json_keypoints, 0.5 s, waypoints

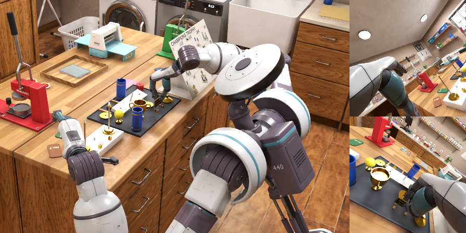R 681 -246 68, 0 0 -100, 99 13 0, 0, tips 22 49 152, 33 67 154, 9 66 153. L 566 430 223, 69 -31 -66, -60 28 -75, 119, tips 21 14 152, 30 -130 154, 6 -130 154. Base. Camera -403 1302 1081, 47 -73 -51, -81 -58 8
{"right": {"points": [680.4, -245.8, 187.7, 671.0, -247.7, 67.6, 690.9, -245.0, 67.7], "thumb": [21.5, 49.1, 151.8], "index": [33.2, 66.6, 153.6], "middle": [8.7, 66.2, 153.5]}, "left": {"points": [483.1, 467.1, 301.7, 524.1, 449.1, 170.4, 607.0, 410.8, 275.2], "thumb": [21.3, 13.5, 151.9], "index": [29.9, -129.6, 153.6], "middle": [5.8, -130.1, 154.5]}, "base": [0.0, 0.0, 0.000]}

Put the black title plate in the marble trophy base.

{"right": {"points": [672.9, -164.3, 269.1, 663.7, -165.9, 149.1, 683.5, -163.3, 149.2], "thumb": [25.5, 78.6, 138.4], "index": [30.2, 51.6, 147.6], "middle": [6.8, 51.6, 145.8]}, "left": {"points": [482.8, 467.5, 301.4, 523.8, 449.4, 170.1, 606.7, 411.2, 274.9]}}
